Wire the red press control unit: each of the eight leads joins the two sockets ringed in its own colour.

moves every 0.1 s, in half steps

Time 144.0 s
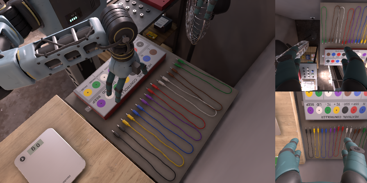C559 R487624329500600500565500576112t519434631i519566631m481566631r481434631e414579306 L559602391500600500436500423112t519566631i519434631m481434631r481566631e528562460

R497500500 L497498500
R499498502498498499500
R505494504498492493500
R517484508495482483500
R530470514491466470500e489486501 L498500503
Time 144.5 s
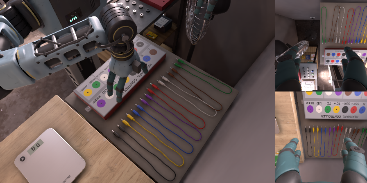C559 R488623329503600499562499579112t519434631i519566631m481566631r481434631e414579306 L559602391500600500436500423112t519566631i519434631m481434631r481566631e528562460

R547452522485448455500e479478501
R559430532478430441500e473472502
R567408544465414428500e468470502
R575388557453404418500e462468503
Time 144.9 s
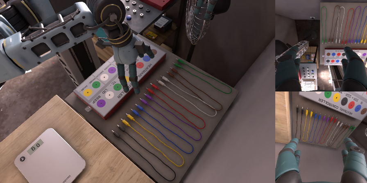C559 R498613333534594495529495596112t519434631i519566631m481566631r481434631e410575307 L559602392500600500436500423112t519566631i519434631m481434631r481566631e528562461

R581374559437404409500e462472503
R589376548434420403500e469482501 L497498500
R595398522443444405500e480498497
R594428501456462414500e492512494
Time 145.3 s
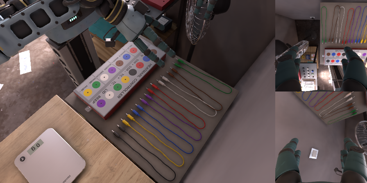C559 R514593341579562493487527596112t519434631i519566631m481566631r481434631e405571307 L559602392500600500436500423112t519566631i519434631m481434631r481566631e528562460

R586458492467468423500e502524491
R572482503470466432500e507528491
R551506526469456442500e509532489
R528536551465442454500e510534490
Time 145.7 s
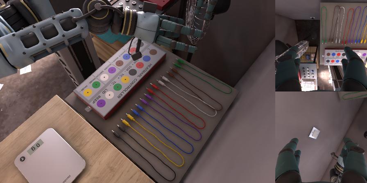C559 R528587341597525503485549586112t519434631i519566631m481566631r481434631e406574306 L559603391500600500436500423112t519566631i519434631m481434631r481566631e528562460

R504568575462430467500e510536490
R480588599454416481500e513532493
R455590617441402491500e515520497
R431578621426392497500e519506502
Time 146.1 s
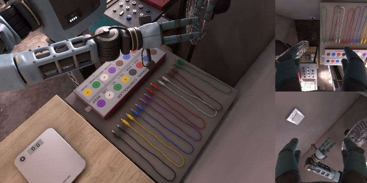C559 R527598357590515540462572558112t519434631i519566631m481566631r481434631e407579305 L559602391500600500436500423112t519566631i519434631m481434631r481566631e528562460

R416570602412392504500e521494506
R410572561402400511500e522486510
R413578507394416520500e524482512
R423580456392432526500e523480513
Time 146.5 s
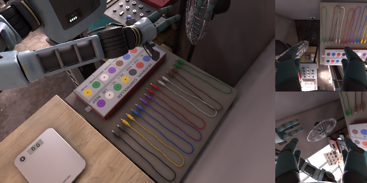C559 R512610371556548568445583487112t519434631i519566631m481566631r481434631e410577306 L559602392500600500436500423112t519566631i519434631m481434631r481566631e528562460

R435572412391452531500e523482513
R446556382395468532500e523482513
R455534367403484532500e520482513
R463512363411496531500e518484512
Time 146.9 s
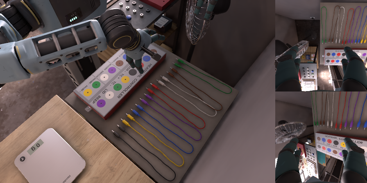C559 R503621356533584542444554437112t519434631i519566631m481566631r481434631e412574308 L559602391500600500436500423112t519566631i519434631m481434631r481566631e528562460

R469494373420502526500e518486512
R472482388433508520500e515488510
R476478409446510516500e512492507
R483478432460510512500e512492507
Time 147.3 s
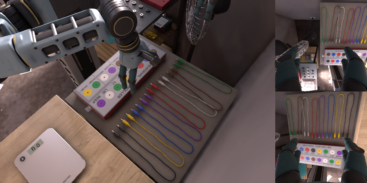C559 R498621333520598499438512422112t519434631i519566631m481566631r481434631e414572309 L559602391500600500436500423112t519566631i519434631m481434631r481566631e528562460

R487484456473508509500e511494506
hold
hold
hold
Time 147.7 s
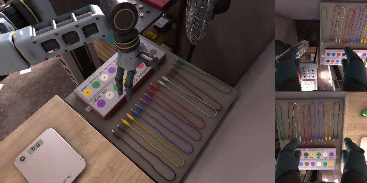C559 R496619327516598487435500424112t519434631i519566631m481566631r481434631e415571310 L559602391500600500436500423112t519566631i519434631m481434631r481566631e528562460

R497498500
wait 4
R496498502
hold
hold
hold
Rt500504500i500495500m500495500r500505500 L480518489504482508500t500495500i500505500m500505500r500495500
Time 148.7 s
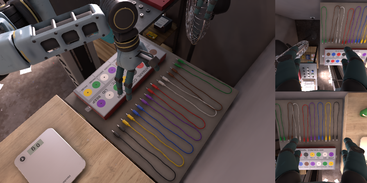C559 R496618327516598486435500424112t519434631i519566631m481566631r481434631e415571310 L559602391500600500436500423112t519566631i519434631m481434631r481566631e528562460

Rt500512500i500488500m500488500r500512500 L462540477509462520500t500488500i500512500m500512500r500488500
R497500500t500512500i500488500m500488500r500512500 L436568462514436534500t500488500i500512500m500512500r500488500
Rt500511500i500489500m500489500r500511500 L419584453517422542500t500490500i500511500m500511500r500489500
Rt500511500i500489500m500489500r500511500 L418584455517422542500t500491501i500515502m500515502r500485502
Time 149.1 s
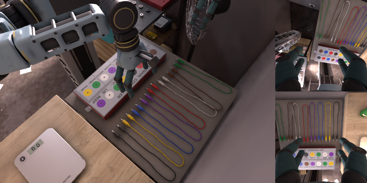C559 R496618327516598486435500424090t519447631i519554631m481554631r481446631e415571310 L551612386484599504461497408091t519553631i519446631m481446631r481554631e529564455

Rt500511500i500489500m500489500r500511500 L429572464514434537500t500498500i500503500m500503500r500497500
Rt500511500i500489500m500489500r500511500 L453546478508456525500t500488500i500518500m500518500r500482500
Rt500511500i500489500m500489500r500511500 Lt500500499i500499499m500499499r500501499
Rt500511500i500489500m500489500r500511500 Lt500503499i500495499m500495499r500505499
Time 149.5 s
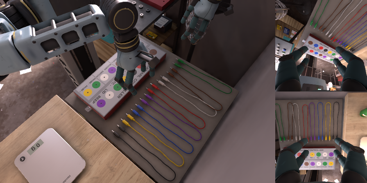C559 R496619327516598486435500424064t519461631i519541632m481541632r481459632e415571310 L541621381467594503490500400069t519544632i519459632m481459632r481541632e531568451

Rt500512500i500489500m500489500r500511500 L494500501502498501500
Rt500512500i500489500m500489500r500511500
Rt500513499i500488499m500488499r500512499
Rt500511499i500487499m500487499r500513499
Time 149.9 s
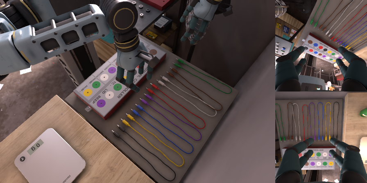C559 R496618327516598486435500424036t519476631i519528632m481528631r481472632e415571310 L541621381466594503491500400084t519550631i519450631m481450631r481550631e531569451

Rt500506500i500489500m500489500r500511500
Rt500503500i500495500m500495500r500505500
Rt500501500i500499500m500499500r500501500 L498498503
Rt500507498i500491497m500491497r500509497
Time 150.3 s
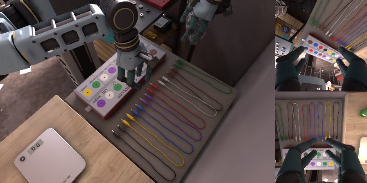C559 R496618327516598486435500424021t519482631i519519631m481519631r481481631e415571310 L541621381466594503491500400084t519550631i519450631m481450631r481550631e531569451

Rt500501500i500499500m500499500r500501500
Rt500505498i500491497m500491497r500509497 L496498502
Rt500497501i500502501m500502501r500498501
hold
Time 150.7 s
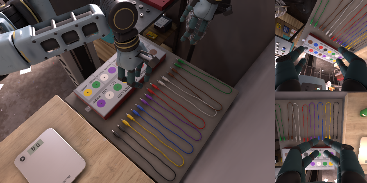C559 R496618327516598486435500424011t519486630i519513629m481513629r481487629e415571310 L541621381466594503491500400084t519550631i519450631m481450631r481550631e531568451

hold
B496500500
B485500500
B473501500
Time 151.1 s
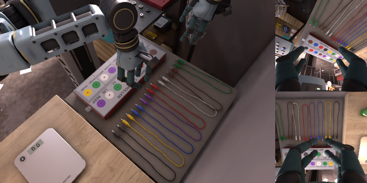C559 R495619328515598487435500424018t519483631i519517631m481517631r481483631e413571311 L540622382466594504491501400084t519550631i519450631m481450631r481550631e529568453

L490494510498500499500 B470501500
B479501500
L499500502
hold
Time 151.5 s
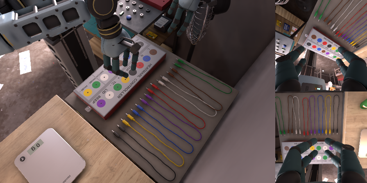C559 R485617337517598486435500424018t519483631i519517631m481517631r481483631e407571317 L530620391467594502491499400084t519550631i519450631m481450631r481550631e523568459

hold
hold
hold
hold
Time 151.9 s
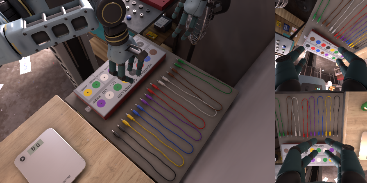C559 R489619333515598487435500424018t519483631i519517631m481517631r481483631e407571317 L534622387466594504491501400084t519550631i519450631m481450631r481550631e523568459

hold
hold
hold
hold
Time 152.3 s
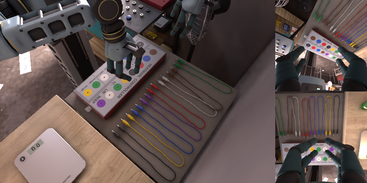C559 R488619334516598487435500424018t519483631i519517631m481517631r481483631e407571317 L533621388466594503491500400084t519550631i519450631m481450631r481550631e523569458

hold
hold
R506522502 L498516490494490513500
R520552501 L502538476489480530500
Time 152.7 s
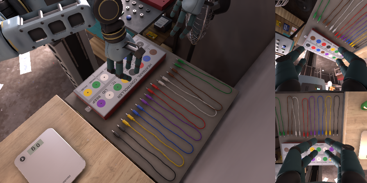C559 R488619335516598486435500424018t519483631i519517631m481517631r481483631e407571317 L532621388465594502492499400084t519550631i519450631m481450631r481550631e523569459

R537590502 L505562458481468549500
R549614503 L506576448477460561500
R555626505 L504584444472454567500
R553630507498498499500 L498586445472452567500
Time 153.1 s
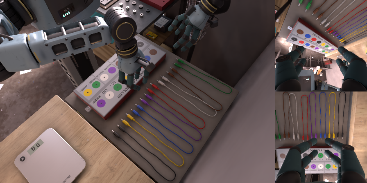C559 R495636335515598487435500424018t519483631i519517631m481517631r481483631e414578317 L533633380439578483514489402084t519550631i519450631m481450631r481550631e528582456

R549628506 L497578449474456561500
R545624505500498497500 L495564458479462552500
R539618503e546552519 L497542472485474534500
R532612502e541550520
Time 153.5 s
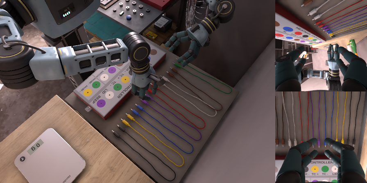C559 R503654335515598487436499423018t519483631i519517631m481517631r481483631e423588320 L532643372426554461537485408084t519550631i519450631m481450631r481550631e529597455

R522606502e536552519
R512598502
R504582501
R500564500
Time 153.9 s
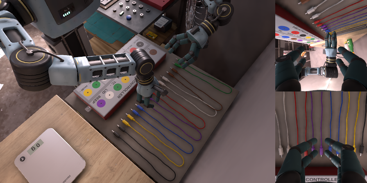C559 R507672336515598487436500423018t519483631i519517631m481517631r481483631e428596323 L533644371425550457542485410084t519550631i519450631m481450631r481550631e529598455

R500538500
hold
hold
R497500500
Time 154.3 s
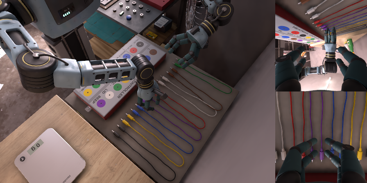C559 R507679336516598487436500423018t519483631i519517631m481517631r481483631e429598323 L533644371425550457542485410084t519550631i519450631m481450631r481550631e529598455

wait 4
L496498499
hold
hold
L494498501
hold
hold
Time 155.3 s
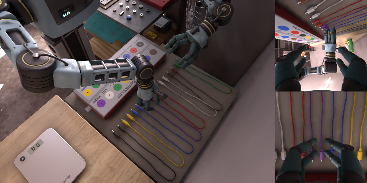C559 R507679336516598487436500423018t519483631i519517631m481517631r481483631e429598323 L532644371425550457542485410084t519550631i519450631m481450631r481550631e529598455

hold
R493512502
R489522507
R482524513
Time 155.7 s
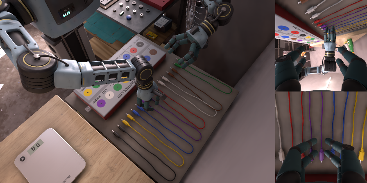C559 R507680336516598487436500423018t519483631i519517631m481517631r481483631e429599323 L532644371425550457542485410084t519550631i519450631m481450631r481550631e529598455

R475516518
R476512517
R484510510
R492508504
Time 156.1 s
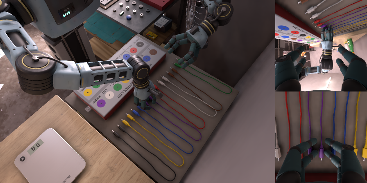C559 R504683338516598487436500423018t519483631i519517631m481517631r481483631e428599322 L532644371425550457542485410084t519550631i519450631m481450631r481550631e529598455

hold
hold
R496506502t500505500i500496500m500496500r500504500
hold
Rt500505500i500495500
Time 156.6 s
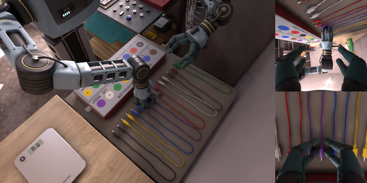C559 R504683339516598487436500423011t519487631i519514631m481516631r481485631e428600322 L532644371425550457542485410084t519550631i519450631m481450631r481550631e529598455

R497508500t500505500i500495500m500496500r500504500
Rt500505500i500495500m500496500r500504500
Rt500505500i500495500r500505500
Rt500505500i500495500m500495500r500505500
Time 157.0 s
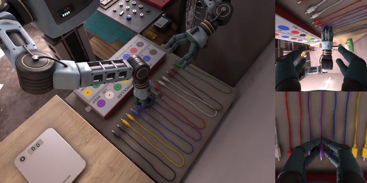C559 R503683339516598487436500423000t519493631i519509631m481515631r481487631e428600322 L532644371425550457542485410084t519550631i519450631m481450631r481550631e529598455

Ri500495500r500505500
Rm500495500r500505500
Rt500503498i500496498m500496498r500504498
Rt500504498i500495497m500494497r500505497
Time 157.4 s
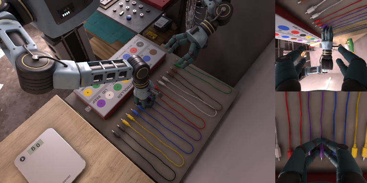C559 R503683339516598487436500423000t519494631i519507631m481515631r481489631e428600322 L532644371425550457542485410084t519550631i519450631m481450631r481550631e529598455

R497508500t500505498i500494497m500493497r500506497
R497498500m500493498
R498488499r500505499
R504470495
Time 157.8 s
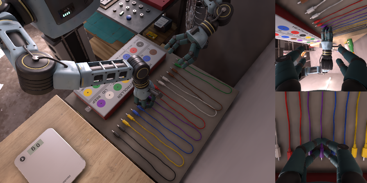C559 R503683339516598487436500423000t519495631i519507631m481514631r481490631e428599322 L532644371425550457542485410084t519550631i519450631m481450631r481550631e529598455

R509452492498498499500t500503499i500495498
R516430500496484492500t500503498 L496498502
R518416509493468484500
R516416525489448476500
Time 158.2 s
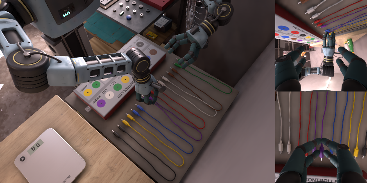C559 R506673338520597486442501419000t519495631i519507631m481514631r481489631e426595321 L532644371425550457542485410084t519550631i519450631m481450631r481550631e529598455

R511428537485436470500t500503499
R505442548485428468500
R502450552486426466500i500496498e456476478
R499454553486424466500
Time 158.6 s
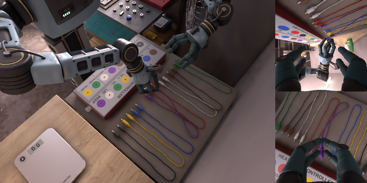C559 R508661346545589492482500402000t519495631i519507631m481514631r481489631e420590317 L532644371425550457542485410084t519550631i519450631m481450631r481550631e529598455

R497458554486424466500
R496460553485424465500
R494462552486428466500t500502499 L493502499
R492466545488436470500 L476516491
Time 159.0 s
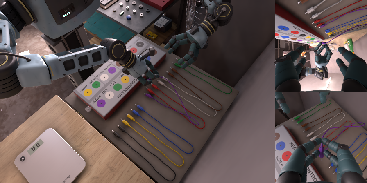C559 R509654355561579508524491403000t519495631i519507631m481514631r481489631e413588314 L532645370425550457542485410084t519550631i519450631m481450631r481550631e529598455

R494472536492448475500 L454532481e499504492
R495482522494466482500 L438542471
R497492510498482490500 L435542469
L452530477
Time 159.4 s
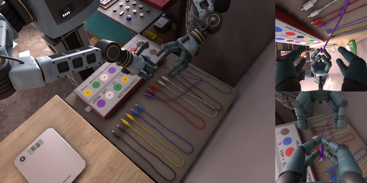C559 R508651359566573517541484410000t519494631i519507631m481514631r481489631e409588312 L524651366425550457541485410084t519550631i519450631m481450631r481550631e529599454

Ri500496498 L473516489
R499498502 L490504497
hold
hold
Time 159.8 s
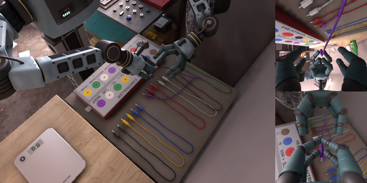C559 R508651359566573518541484410000t519494631i519507631m481514631r481489631e409588312 L521653365425550457542485410084t519550631i519450631m481450631r481550631e529600454

hold
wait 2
L499500502
Ri500497498
hold
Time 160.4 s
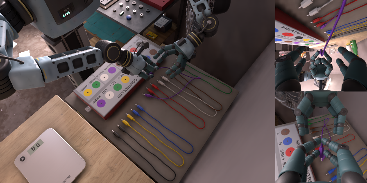C559 R508651359566573518541485410000t519494631i519507631m481514631r481489631e409588312 L521653365425550457542485410084t519550631i519450631m481450631r481550631e529600454

L499498502
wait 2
L478512490t500489501i500511500m500511500r500489500
L458526479i500514501m500514501r500486501
L452530474t500496500i500503500m500503500r500497500
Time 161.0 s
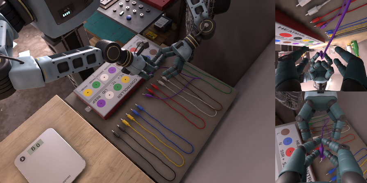C559 R508651359566573518541485410000t519495631i519508630m481514631r481489631e409588312 L518655363425550457542485410066t519541632i519459632m481459632r481541632e529601453

L461524479t500497499i500503499m500503499r500496499
L476514488t500489499i500516498m500516498r500484498
Lt500474495i500539490m500539490r500461490
Lt500501500i500499500m500499500r500501500
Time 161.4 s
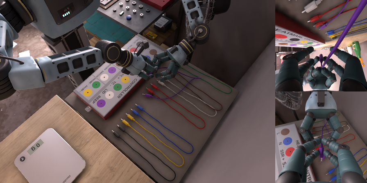C559 R508651359566573518541485410000t519495631i519508630m481514631r481489631e409588312 L514658360425550457542485410028t519525629i519480628m481480628r481519628e528602451

hold
hold
hold
hold
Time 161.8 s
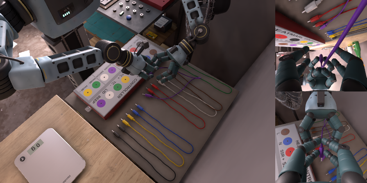C559 R508651359566573518541485410000t519495631i519508630m481514631r481489631e409588312 L514658360425550457542485410060t519539631i519462631m481462631r481537631e528602451

Lt500491500i500508500m500511500r500490500
Lm500512502r500488502
Lm500520497r500480497
Lm500520495r500480495
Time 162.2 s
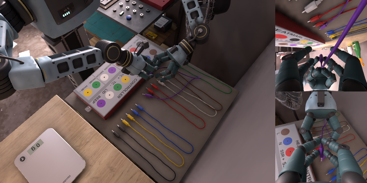C559 R508651359566573518541485410000t519495631i519508630m481514631r481489631e409588312 L514658360425550457542485410045t519530631i519469631m481477631r481523631e528602451

Lm500520494r500480494
Lm500519493r500481493
Lm500518491r500482491
Lm500517490r500483490
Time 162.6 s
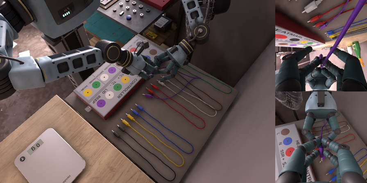C559 R508651359566573518541485410000t519495631i519508630m481513631r481489631e409588312 L514658360425550457542485410044t519530631i519470631m481492626r481509626e528602451

Lm500517490r500483490
Lm500517490
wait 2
R486488499t500500499i500498499m500495499r500505498 Lr500483490
R474476494t500494500i500503500m500498499r500500499
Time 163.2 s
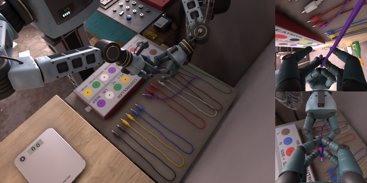C559 R508650359566573518541485410000t519494631i519508630m481512631r481490631e408588312 L514658360425550457542485410044t519530631i519470631m481492626r481509626e528602451

R462464487501506506500t500488500i500509501m500502500r500496500
R458464485503516512500t500488501i500511501m500506501r500492501 L499496504
R476488478504536527500i500508501m500505501 L511492519
R498522473509554540500t500497500i500504500e549478522 L528484535
